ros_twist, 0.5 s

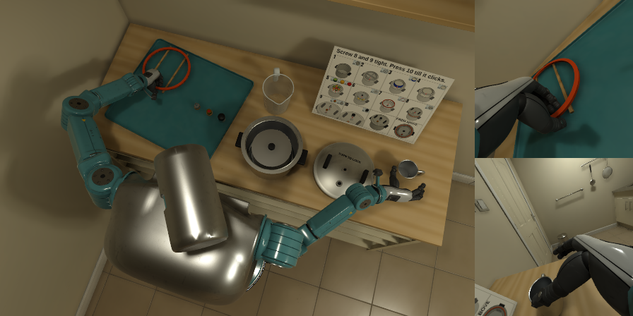R 422 -603 156, 84 -29 -45, -33 -94 0, 92, tips 15 -7 124, 21 101 125, 4 100 125. L 548 430 19, 0 0 -100, -100 -1 0, 22, tips 15 -26 125, 21 -63 126, 4 -63 125. Base. Camera -42 -202 1395, 27 14 -95, 32 -95 -5

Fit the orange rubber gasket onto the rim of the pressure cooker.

right_twist: {linear: {x: 0.000, y: 0.000, z: 0.000}, angular: {x: 0.00, y: 0.00, z: 0.00}}
right_gripper: {position: 0.093}
right_thumb: {thumb_x: 0.000, thumb_y: 0.000, thumb_z: 0.000}
right_index: {index_x: 0.000, index_y: 0.000, index_z: 0.000}
right_middle: {middle_x: 0.000, middle_y: 0.000, middle_z: 0.000}
left_twist: {linear: {x: 0.000, y: 0.000, z: 0.001}, angular: {x: 0.00, y: 0.01, z: 0.00}}
left_gripper: {position: 0.002}
left_thumb: {thumb_x: 0.002, thumb_y: -0.009, thumb_z: -0.001}
left_index: {index_x: 0.000, index_y: 0.016, index_z: 0.000}
left_middle: {middle_x: 0.000, middle_y: 0.014, middle_z: 0.000}
cmd_vel: {linear: {x: 0.000, y: 0.000}, angular: {z: 0.000}}
